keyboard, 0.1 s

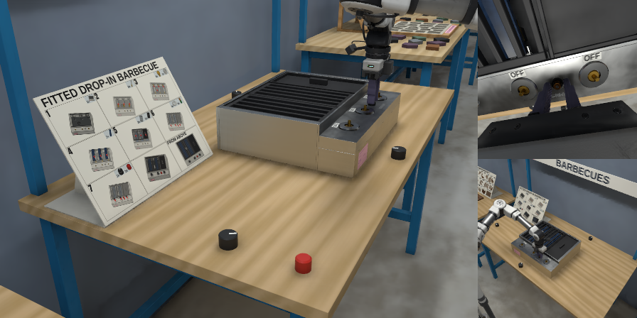R 383 423 1329, 0 100 0, 50 0 86, 25. Base. Camera 543, -1 42 91, 100 2 0

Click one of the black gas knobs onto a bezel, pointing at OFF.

> d1 r11 s3 e1 z8
